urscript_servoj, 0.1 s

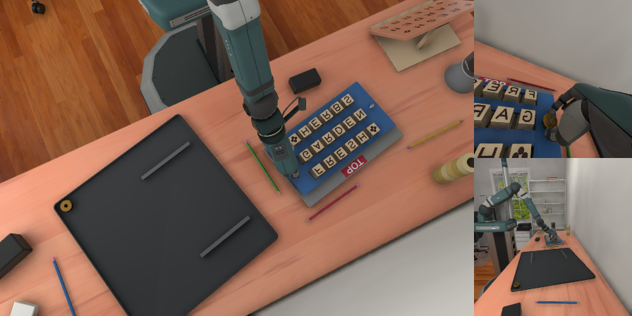R joints -95 52 101 -13 27, -26 610 803, -28 7 -96, 27 96 -1, 12, tips 6 28 123, 18 67 126, 7 44 64. Torso joints 637. Base. Camera 208 768 1849, -10 -22 -97, -90 44 0
servoj([-1.6642, 0.9112, 1.7639, -0.2266, 0.4635])
rq_move(222)
set_thumb([0.006, 0.028, 0.123])
set_index([0.018, 0.067, 0.126])
set_middle([0.007, 0.044, 0.064])
set_torso([0.637])
set_base([0.000, 0.000, 0.0000])

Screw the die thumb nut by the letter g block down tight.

servoj([-1.6626, 0.9160, 1.7513, -0.2062, 0.4159])
rq_move(212)
set_thumb([0.007, 0.024, 0.123])
set_index([0.019, 0.071, 0.126])
set_middle([0.007, 0.043, 0.065])
set_base([0.000, 0.000, -0.0001])
